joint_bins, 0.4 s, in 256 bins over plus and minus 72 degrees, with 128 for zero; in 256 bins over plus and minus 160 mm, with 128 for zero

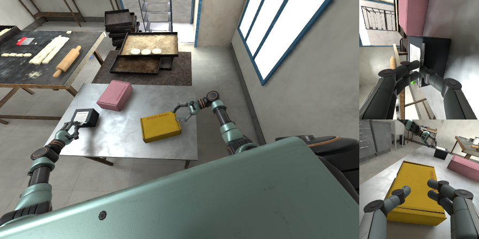R joints 14 12 76 81 -91 -16, 499 -106 137, 3 93 -36, 97 6 25, 30, tips 0 -24 145, 12 23 146, -12 23 147. L joints 12 35 53 115 -32 -90, 631 501 87, 91 -20 -37, -37 8 -93, 0, tips 0 7 145, 12 -6 146, -12 -6 146. Torso joints 801. Base. Camera 118 -18 746, 49 -14 -86, -28 -96 0

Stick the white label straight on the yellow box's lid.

128 128 128 128 128 128 61 128 128 128 128 128 128 128 128 128 126 129 131 129 129 129 0 128 128 128 128 128 128 128 128 128 128 128 128 128
